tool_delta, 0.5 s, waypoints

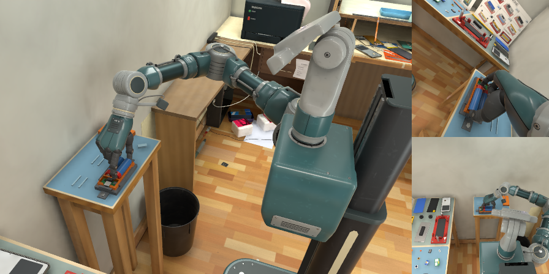R -198 621 652, -1 100 -2, -32 -2 -95, 44, tips 15 7 125, 15 87 126, 7 45 63, -10 42 56, -22 42 51. Base. Camera 661, 3 62 79, 100 -5 0

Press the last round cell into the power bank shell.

R501499511500500500484t502535494i503465494m500500500r500500500l501499501
